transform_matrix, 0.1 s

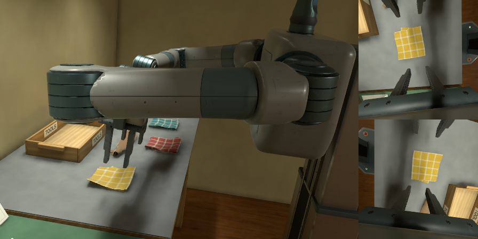R 513 -160 129, 11 0 -99, 99 0 11, 50. L 514 20 127, 10 0 -99, -99 1 -10, 50. Base. Camera 253 904 604, 9 -94 -34, -99 -13 10
right matrix: 0.005 0.994 0.109 0.513 1.000 -0.004 -0.002 -0.160 -0.001 0.109 -0.994 0.129; gripper: 0.050
left matrix: -0.008 -0.995 0.102 0.514 -1.000 0.008 -0.001 0.020 0.000 -0.102 -0.995 0.127; gripper: 0.050
base: 0.000 0.000 0.000

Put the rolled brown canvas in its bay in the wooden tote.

right matrix: 0.005 0.994 0.109 0.513 1.000 -0.005 0.000 -0.162 0.000 0.109 -0.994 0.128
left matrix: -0.008 -0.995 0.102 0.514 -1.000 0.008 0.001 0.017 -0.002 -0.102 -0.995 0.127
base: 0.002 -0.029 0.000
